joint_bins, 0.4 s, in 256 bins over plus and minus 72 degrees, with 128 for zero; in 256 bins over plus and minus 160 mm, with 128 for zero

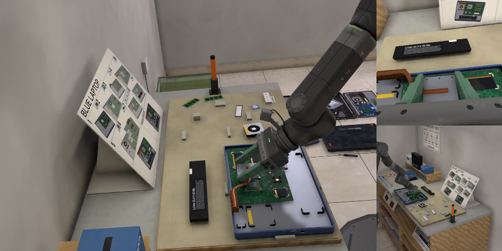R joints -52 43 89 86 -21 112, 497 424 73, 71 33 -62, 42 -91 0, 57. Torso joints 474. Base. Camera 226 1138 724, 42 -72 -55, -89 -44 -10

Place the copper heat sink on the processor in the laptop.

123 130 128 127 126 130 110 128 128 128 128
